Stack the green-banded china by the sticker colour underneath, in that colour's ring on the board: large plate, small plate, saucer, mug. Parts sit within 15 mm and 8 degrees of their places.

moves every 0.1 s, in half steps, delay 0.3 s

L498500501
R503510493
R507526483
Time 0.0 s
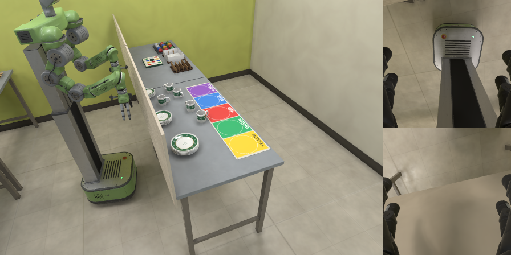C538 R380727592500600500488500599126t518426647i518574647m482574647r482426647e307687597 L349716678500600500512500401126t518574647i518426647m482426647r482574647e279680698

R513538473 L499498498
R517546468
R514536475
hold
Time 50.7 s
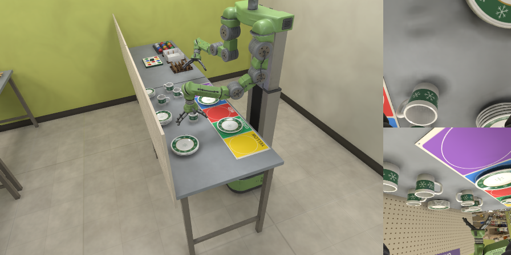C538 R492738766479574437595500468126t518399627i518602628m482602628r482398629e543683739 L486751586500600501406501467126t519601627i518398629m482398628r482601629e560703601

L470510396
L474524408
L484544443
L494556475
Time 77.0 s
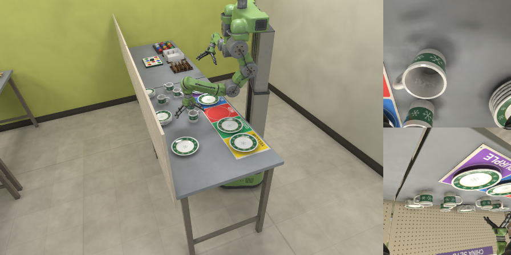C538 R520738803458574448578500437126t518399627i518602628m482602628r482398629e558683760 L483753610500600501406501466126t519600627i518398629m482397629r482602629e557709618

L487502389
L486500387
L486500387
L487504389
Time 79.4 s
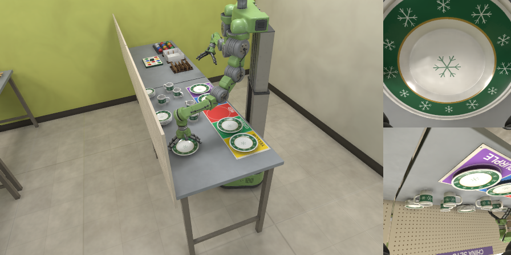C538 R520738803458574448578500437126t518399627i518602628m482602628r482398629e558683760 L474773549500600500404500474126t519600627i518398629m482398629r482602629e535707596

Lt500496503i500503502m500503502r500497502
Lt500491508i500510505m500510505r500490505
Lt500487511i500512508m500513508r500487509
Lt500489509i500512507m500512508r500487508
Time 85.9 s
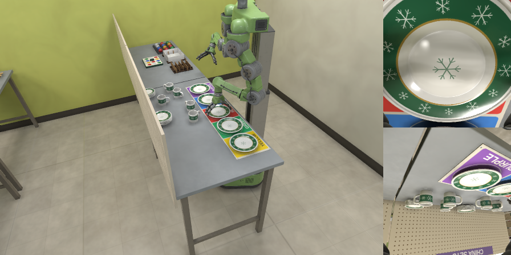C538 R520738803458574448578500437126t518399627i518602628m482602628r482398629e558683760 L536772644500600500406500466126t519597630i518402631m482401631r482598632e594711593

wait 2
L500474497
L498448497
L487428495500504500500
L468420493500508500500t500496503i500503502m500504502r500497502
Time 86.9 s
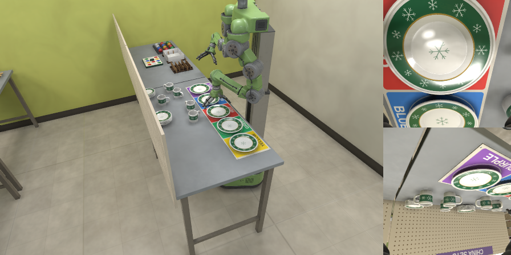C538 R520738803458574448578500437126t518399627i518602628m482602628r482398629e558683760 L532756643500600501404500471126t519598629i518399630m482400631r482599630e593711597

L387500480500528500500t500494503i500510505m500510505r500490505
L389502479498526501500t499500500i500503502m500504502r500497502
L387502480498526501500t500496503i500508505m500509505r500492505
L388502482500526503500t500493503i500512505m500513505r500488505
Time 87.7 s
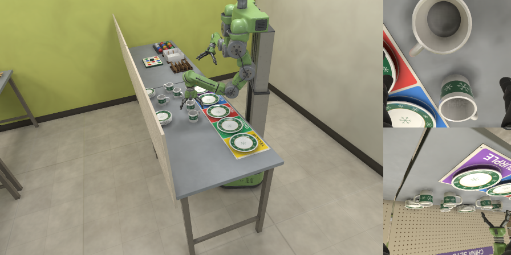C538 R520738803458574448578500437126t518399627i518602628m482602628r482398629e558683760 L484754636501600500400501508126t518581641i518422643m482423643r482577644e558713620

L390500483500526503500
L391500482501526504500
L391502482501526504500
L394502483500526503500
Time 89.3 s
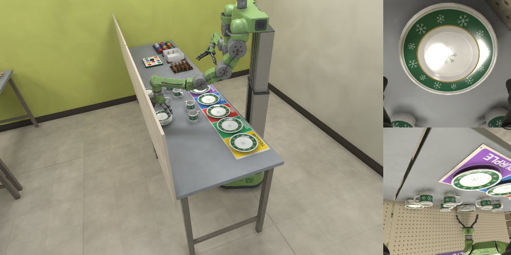C538 R520738803458574448578500437126t518399627i518602628m482602628r482398629e558683760 L428756628500600500413500550126t518585640i518415640m482415640r482586640e506695623

L503526498500492500500
hold
hold
hold
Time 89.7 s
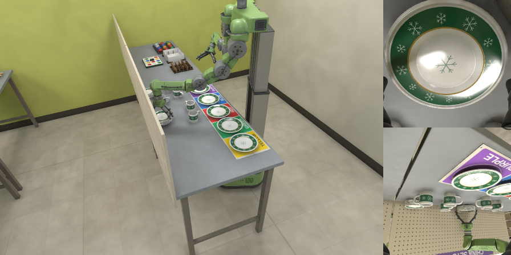C538 R520738803458574448578500437126t518399627i518602628m482602628r482398629e558683760 L428764629501600500409501541126t518585640i518415640m482415640r482586640e505695623

Lt500494504i500505503m500504503r500492504
Lt500488507i500511507m500509506r500487507
Lt500488506i500511506m500511506r500487506
Lt500491503i500511504m500512504r500489503
Lt500503498i500501500m500501500r500501499
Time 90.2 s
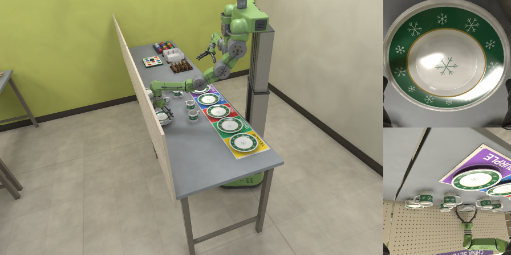C538 R520738803458574448578500437126t518399627i518602628m482602628r482398629e558683760 L428764629500600500408500540126t518584641i518416640m482416640r482584641e505696623

L502500499t500501499i500508503m500506503r500495502
Lt500495502i500514505m500513505r500487505
Lt500490504i500518506m500517506r500481506
hold
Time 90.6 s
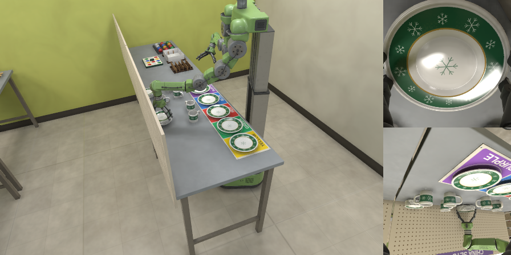C538 R520738803458574448578500437126t518399627i518602628m482602628r482398629e558683760 L428764629501600500408501540126t518577644i518423644m482422644r482576644e505696623

hold
L502492499
L502482499
L502466499i500516505
L504454499
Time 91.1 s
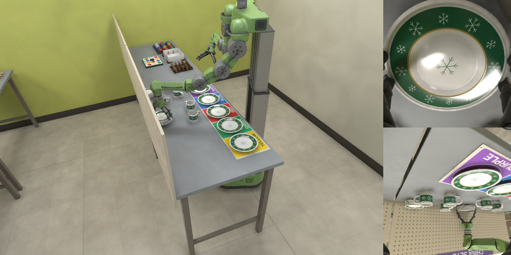C538 R520738803458574448578500437126t518399627i518602628m482602628r482398629e558683760 L428764629501600500408501540126t519576645i518425645m482424645r482575645e505695623

L513442505504496499500
L528440515509492496500
L546448526516488491500
L562460539523484488500
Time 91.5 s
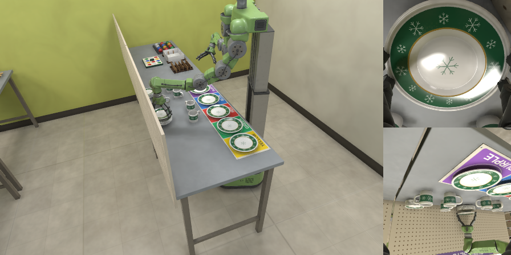C538 R520738803458574448578500437126t518399627i518602628m482602628r482398629e558683760 L429757629500600500408500540126t519576645i518425645m482424645r482575645e505695623

L570470543527480486500
L571474545527480483500m500514505
L571476545526480481500
L569476544523482481500
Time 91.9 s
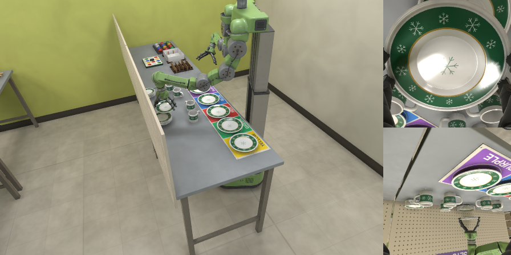C538 R520738803458574448578500437126t518399627i518602628m482602628r482398629e558683760 L441746638506598516404501529126t519576645i518425645m482424645r482575645e513698622

L561480537522484482500
L549484531518488484500
L530490518511494492500e514498500
Re500502500 L511496505505498497500e506492498
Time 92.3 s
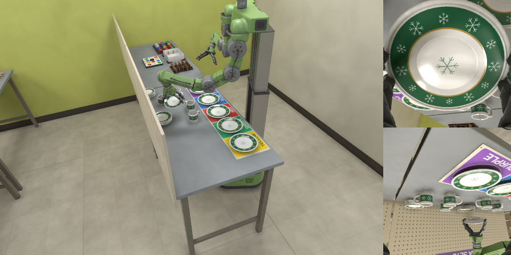C538 R520738803458574448578500437126t518399627i518602628m482602628r482398629e558683760 L454741647514594532402508518126t519576645i518425645m482424645r482575645e519700622

L503498498t499490503i500515505m500513504r500481506
hold
hold
hold
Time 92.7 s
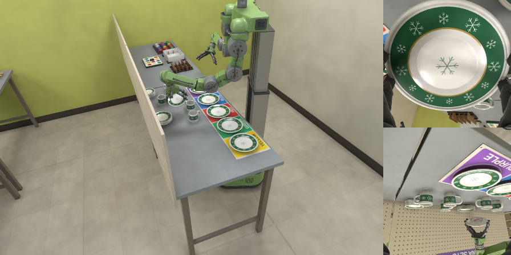C538 R520738803458574448578500437126t518399627i518602628m482602628r482398629e558683760 L459740650517591539402512514126t519576645i518425645m482424645r482575645e523700621

hold
hold
L503498498
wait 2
L531502495496496501500
L563508495490490500500
L587512494486486500500
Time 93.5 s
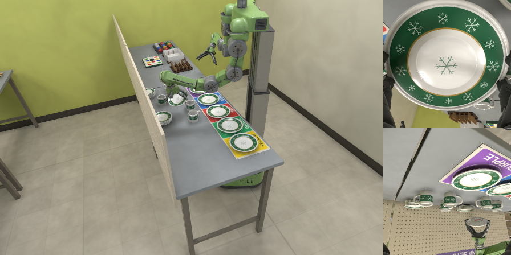C538 R520738803458574448578500437126t518399627i518602628m482602628r482398629e558683760 L459740650517590539402513514126t518575645i518424645m482423645r482574646e524700621

L601512494483486500500
L609514494481484501500
L611518494481482501500
L613520493481482501500
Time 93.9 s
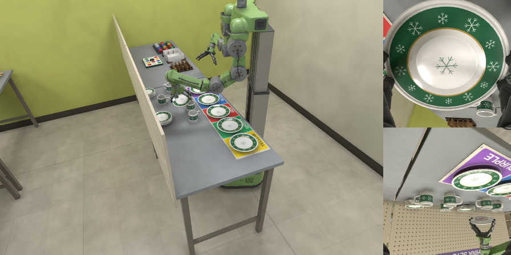C538 R520738803458574448578500437126t518399627i518602628m482602628r482398629e558683760 L473742649514594533401513505126t518575645i518424645m482423645r482574646e541705621

L613518493481482501500
L614518494481482501500
L616520493482482503500
L616520493482482503500
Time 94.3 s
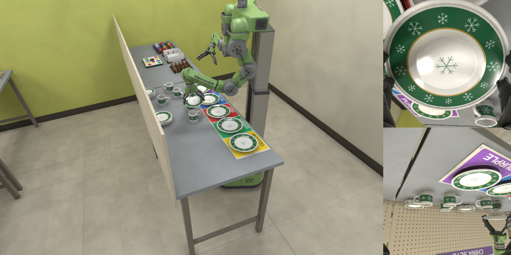C538 R520738803458574448578500437126t518399627i518602628m482602628r482398629e558683760 L493745648509597522401511492126t518575645i518424645m482423645r482574646e560709620

L613522493482482503500
L600536492485484503500
L584552494488488504500
L554560496494492502500i500517505r500483505
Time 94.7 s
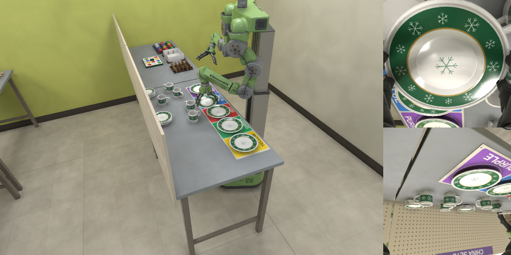C538 R520738803458574448578500437126t518399627i518602628m482602628r482398629e558683760 L521750646503600508403505475126t518575645i518424645m482423645r482574646e587711607

L525562497497494500500
L509550499
L503534500t500493502i500513504m500510503r500487504
L502516499t500498501i500504502m500503502r500496502
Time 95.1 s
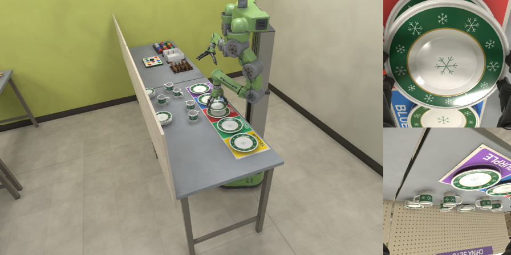C538 R520738803458574448578500437126t518399627i518602628m482602628r482398629e558683760 L536761644499600500406499467126t518575645i518424645m482423645r482574646e593710593

Lt500501500i500499500m500499500r500501500
L500500497t500501500i500499499m500499499r500501500
Lt500502500i500499499m500499499r500502500
Lt500503499i500497498m500497498r500502499
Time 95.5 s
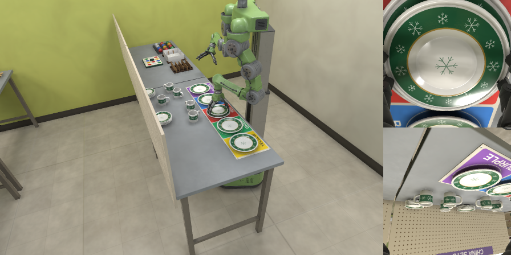C538 R520738803458574448578500437126t518399627i518602628m482602628r482398629e558683760 L536768645500600500406500466126t518575645i518423645m482423645r482575646e593711593

Lt500507496i500494496m500494496r500506496
Li500495497m500495497r500506496
Lt500503498i500498499m500498499
Lm500501501r500502499
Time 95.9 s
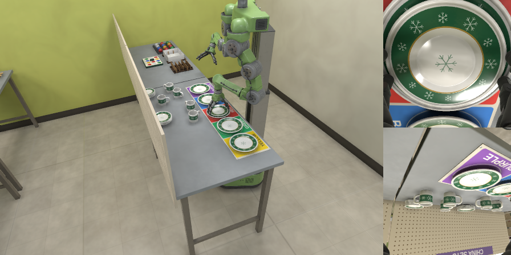C538 R520738803458574448578500437126t518399627i518602628m482602628r482398629e558683760 L536768645500600500406500466126t518578645i518421643m482420643r482577645e593711593

Li500501501m500501501
hold
hold
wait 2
L499502498
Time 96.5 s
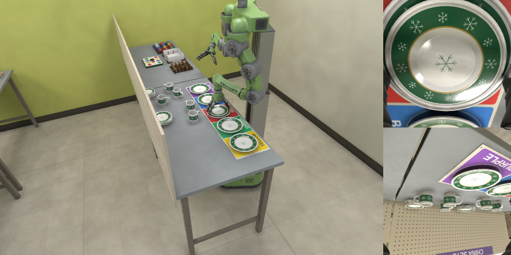C538 R520738803458574448578500437126t518399627i518602628m482602628r482398629e558683760 L536768645500600500406500466126t518583642i518418642m482418642r482582642e593711593

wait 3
L500474497e497514502
L499448498e495514506
L486430498500504500500
L468422493500508500500t500502498i500497498m500498498r500502498
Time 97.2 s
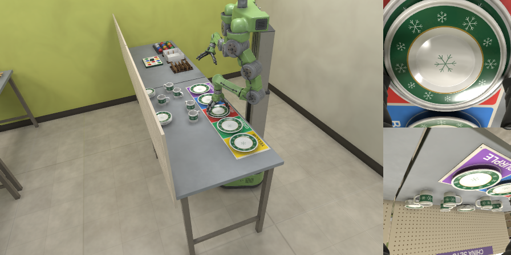C538 R520738803458574448578500437126t518399627i518602628m482602628r482398629e558683760 L536768645500600500406500466126t518583642i518418642m482418642r482582642e593711593

L440436489500514500500t500503498m500497498r500503498
L413460486500520500500i500497498m500497498
L397480483499524498500
L390490480498526501500
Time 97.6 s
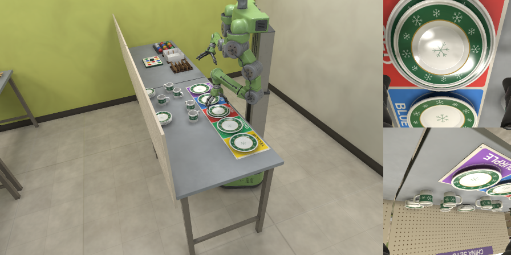C538 R520738803458574448578500437126t518399627i518602628m482602628r482398629e558684760 L533754644500600500405500469126t518583641i518418642m482418642r482583642e591712598

L390494480498526501500
L392496479500526503500
L393496481500526503500
L393496481500526503500
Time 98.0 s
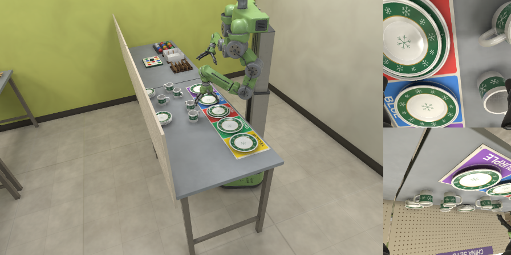C538 R520738803458574448578500437126t518399627i518602628m482602628r482398629e558684760 L512748641501600500401501485126t518585640i518415640m482415640r482585640e578711613

L391496482500526503500
L392496484500526503500
L392496484500526503500
L392496484500528503500
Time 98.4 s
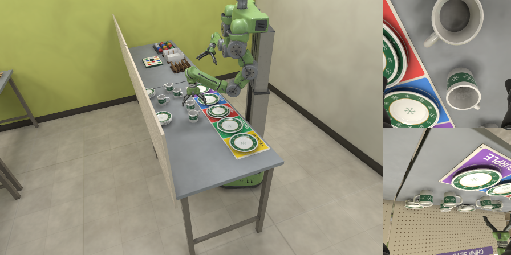C538 R520738803458574448578500437126t518399627i518602628m482602628r482398629e558684760 L488747638501600500400501504126t518585640i518415640m482415640r482585640e559710620

L391494482500526503500
L392494484500526503500
L392496484501526504500
L394498483501526504500
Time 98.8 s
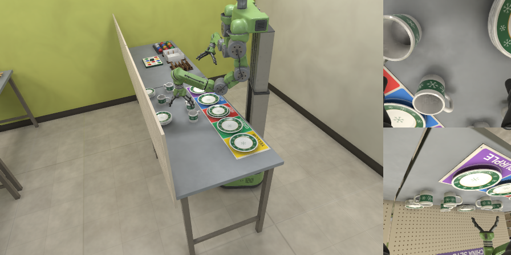C538 R520738803458574448578500437126t518399627i518602628m482602628r482398629e558684760 L462747634501600500403501526126t518585640i518415640m482415640r482585640e532704623

L400510483501524504500
L410526488500522503500
L444546494500514503500
L476556497501506504500
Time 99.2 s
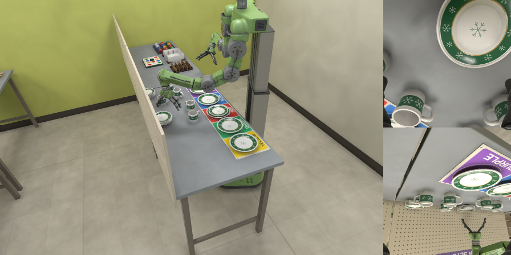C538 R520738803458574448578500437126t518399627i518602628m482602628r482398629e558684760 L441746630501600500409501541126t518585640i518415640m482415640r482585640e516699623

L497542500
hold
hold
hold
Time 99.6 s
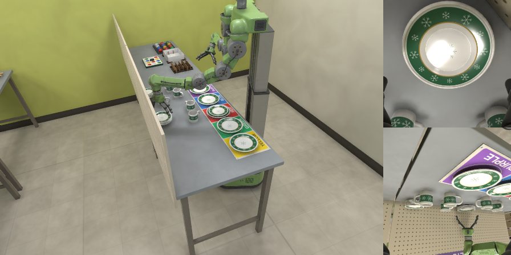C538 R520738803458574448578500437126t518399627i518602628m482602628r482398629e558684760 L428756628501600500414501551126t518585640i518415640m482415640r482585640e505694623

Le496486501
hold
L502512499
L502534499
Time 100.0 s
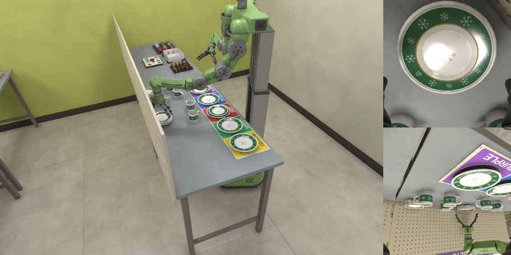C538 R520738803458574448578500437126t518399627i518602628m482602628r482398629e558684760 L428756629500600500414500551126t518585640i518415640m482415640r482585640e505695623

L502544499502500499500
L502540499
L502526499
hold
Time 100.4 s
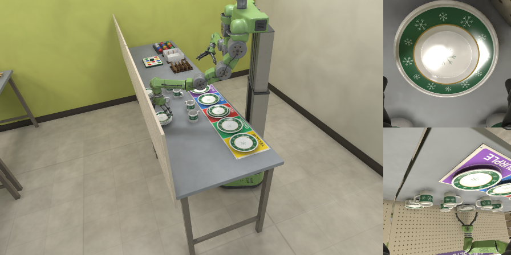C538 R520738803458574448578500437126t518399627i518602628m482602628r482398629e558684760 L428760629500600500414500551126t518585640i518415640m482415640r482585640e505695623

hold
L503498498
Lt500493505i500506504m500506504r500494504
Lt500487507i500512507m500512507r500488507
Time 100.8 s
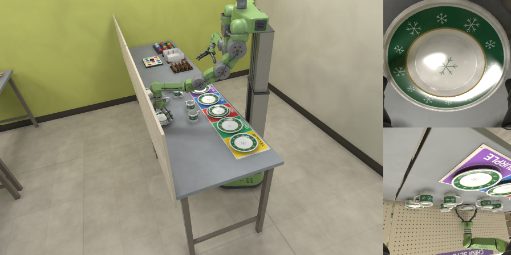C538 R520738803458574448578500437126t518399627i518602628m482602628r482398629e558684760 L428766629501600500414500551126t518585640i518415640m482415640r482585640e504695623

Lt500487506i500513506m500513506r500487506
Lt500490502i500513503m500513503r500487503
Lt500504498i500502501m500502501r500499501
Lt500499500i500508504m500508504r500493503
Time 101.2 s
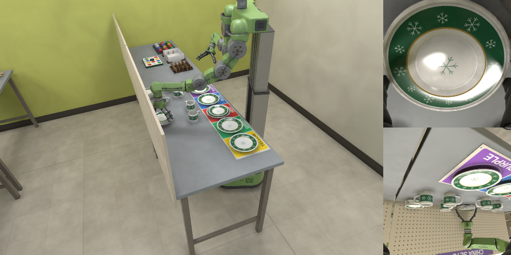C538 R520738803458574448578500437126t518399627i518602628m482602628r482398629e558684760 L428766629500600500414500551126t518576645i518422644m482422644r482578645e505695623

Lt500493503i500515506m500515506r500485506
Lt500490503i500520506m500520506r500480506
Lr500480506
hold
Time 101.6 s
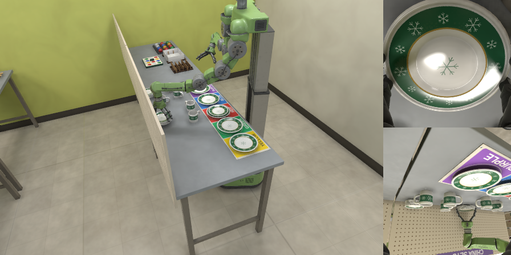C538 R520738803458574448578500437126t518399627i518602628m482602628r482398629e558684760 L428766629500600500414500551126t518577645i518424645m482424645r482576645e505695623

Li500517505
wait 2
L502492499
L502482499
L502466499
L504452499
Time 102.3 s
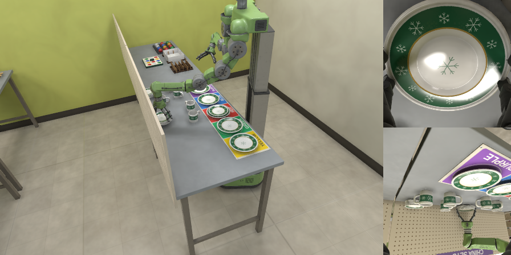C538 R520738803458574448578500437126t518399627i518602628m482602628r482398629e558684760 L428766629501600500414500551126t519576645i518425646m482425646r482575646e505695623

L517440503504496499500
L533436508509490496500
L554446513519484492500
L571460520523480488500
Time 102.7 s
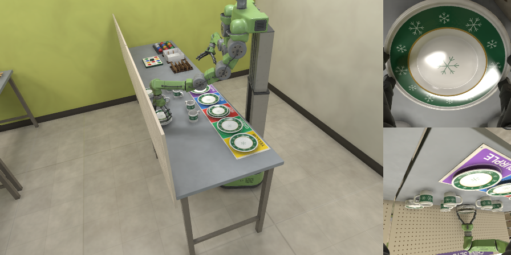C538 R520738803458574448578500437126t518399627i518602628m482602628r482398629e558684760 L428760629500600501414500551126t519576645i518425646m482425646r482576646e505695623

L581468523524478485500
L581470523526478484500
L579472524526480481500t499491503m500517505
L576472524524480483500
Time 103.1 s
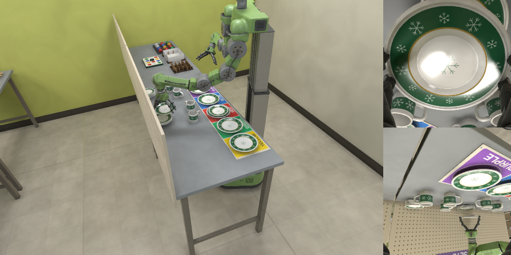C538 R520738803458574448578500437126t518399627i518602628m482602628r482398629e558683760 L439749633504599512409499541126t519576645i518425646m482425646r482576646e513697621

L568476520522482482500
L559480517518486484500
L536488509510492490500
L513496501504496495500
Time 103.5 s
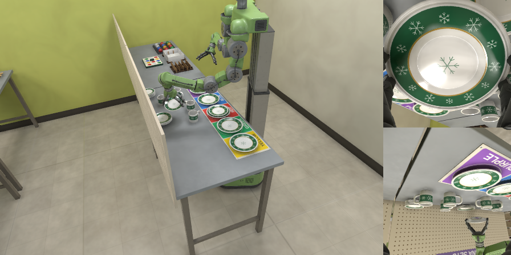C538 R520738803458574448578500437126t518399627i518602628m482602628r482398629e558684760 L457742639512594533403504525126t519576645i518425646m482425646r482575646e526700619

hold
hold
L512502523497498500500
L525504551494494499500
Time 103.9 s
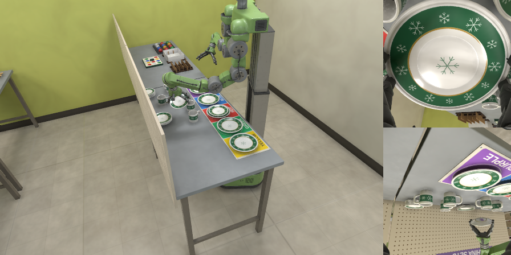C538 R520738803458574448578500437126t518399627i518602628m482602628r482398629e558684760 L464740641515591539402508520126t518576645i518425646m482425646r482575646e529700618

L532506573490490500500
L537508582487488499500
L540510590487486499500
L540512594490486500500
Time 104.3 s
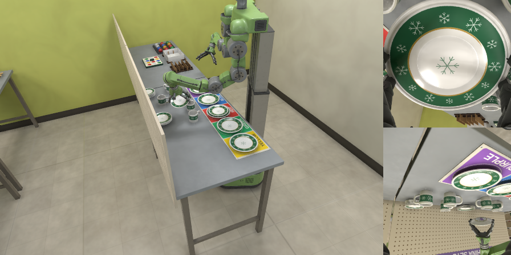C538 R520738803458574448578500437126t518399627i518602628m482602628r482398629e558684760 L466741649515592537402509517126t518576645i518425646m482425646r482575646e532704622

L540510597490486500500
L540510597487486499500
L542510596488486501500t500490504i500516505m500516505r500479506
L542508596488486501500
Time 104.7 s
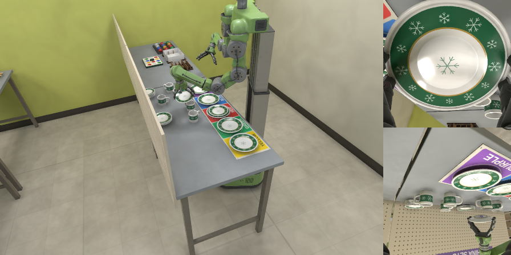C538 R520738803458574448578500437126t518399627i518602628m482602628r482398629e558684760 L474743666512595529401510507126t518576645i518425646m482425646r482576646e536708627

L541508598488484501500
L540510597488484501500
L542510596490486503500
L542510596490486503500
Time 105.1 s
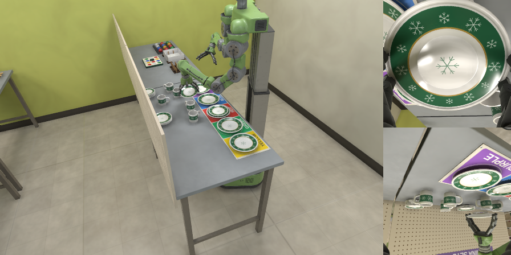C538 R520738803458574448578500437126t518399627i518602628m482602628r482398629e558684760 L483746690508598520401510494126t519576645i518425646m482425646r482575646e538710638

L542510596490484503500
L540510597490484503500
L540510597491486504500
L539514592491486504500
